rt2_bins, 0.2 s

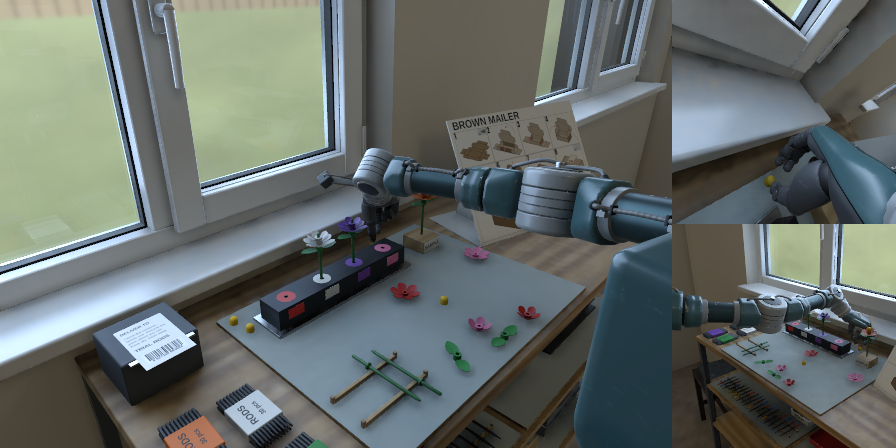R 801 -129 848, 8 -6 -99, 81 -58 10, 20, tips 15 29 124, 23 65 126, 6 64 125, -10 40 66, -22 39 60. Base. Camera -43 375 1329, 82 -40 -42, -45 -89 -3

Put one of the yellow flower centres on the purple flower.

0 128 128 120 128 128 128 200 128 128 128 128 128 128 128 128 128 128 128 128 128 128 128 128 128 128
